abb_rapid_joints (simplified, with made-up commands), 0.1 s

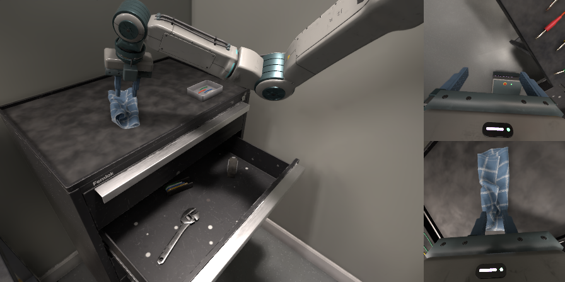R joints 22 33 90 19 -96 70, 615 -529 392, 27 -25 -93, -93 -30 -19, 32. L joints 43 0 60 0 -103 0, 724 239 343, 0 0 -100, 0 -100 0, 110. Torso joints 930. Camera 435 113 715, -8 -78 -61, -100 7 5
T_ROB_R: MoveAbsJ [21.8,33.4,90.4,18.9,-95.8,70.4], v10, fine, tool0;
T_ROB_R: g_MoveTo 32.1;
T_ROB_L: MoveAbsJ [43.2,0.0,59.6,-0.1,-102.7,0.0], v10, fine, tool0;
T_ROB_L: g_MoveTo 110.0;
Set_torso [930.3];

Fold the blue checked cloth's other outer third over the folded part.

T_ROB_R: MoveAbsJ [30.1,28.0,82.8,12.9,-107.0,63.2], v400, fine, tool0;
